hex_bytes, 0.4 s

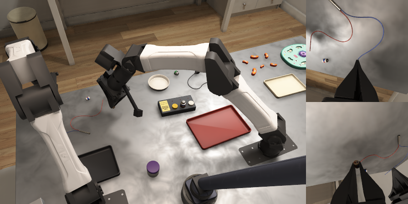R -141 680 551, -49 86 14, -60 -22 -76, 11. L -338 676 535, 18 98 12, -95 20 -23, 0. Camera 719, 1 77 64, 100 -1 0

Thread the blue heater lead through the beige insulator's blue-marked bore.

6DC82A87477E6F4B1CE628D36488059C580D8B6FFF
